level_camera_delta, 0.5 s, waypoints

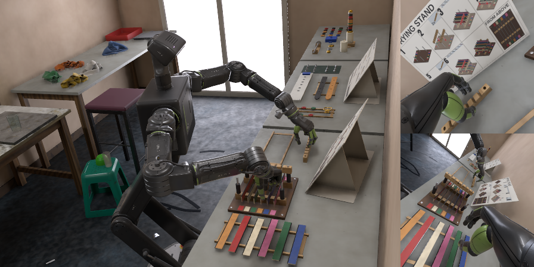R 117 860 1201, -1 100 0, 46 0 89, 35, tips 15 21 125, 23 72 126, 6 72 125, -10 40 66, -21 39 60. L 364 982 1722, -1 100 0, -84 0 54, 34, tips 15 -23 124, 24 -71 125, 6 -72 125, -10 -40 66, -21 -40 59. Base. Camera 1051, -6 45 89, 99 13 0

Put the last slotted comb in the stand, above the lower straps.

R500500501500500500499t500500500i500500500m500500500r500500500l501500499 L525516536500475499501t500500500i500500500m500500500r500500500l500500499 B500500500
